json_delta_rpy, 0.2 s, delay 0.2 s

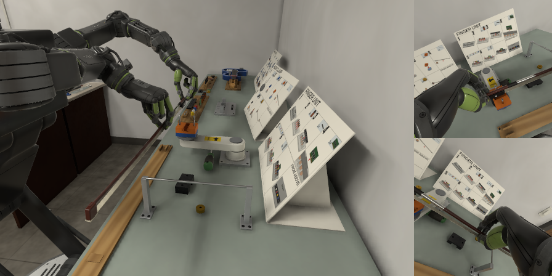R 467 11 210, 26 1 -97, 97 -2 26, 1, tips 15 38 124, 23 54 125, 6 54 125, -10 43 56, -22 42 51. L 474 262 218, 0 -34 -94, -100 0 0, 3, tips 15 -37 124, 24 -55 125, 6 -55 125, -10 -42 56, -22 -42 51. Base. Camera 673 -617 470, -12 90 -42, 99 14 1

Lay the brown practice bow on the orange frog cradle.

{"right": {"position": {"x": 0.3, "y": 0.8, "z": -12.4}, "grip": 0.00}, "left": {"position": {"x": 0.2, "y": 0.5, "z": -12.6}, "grip": 0.00}}
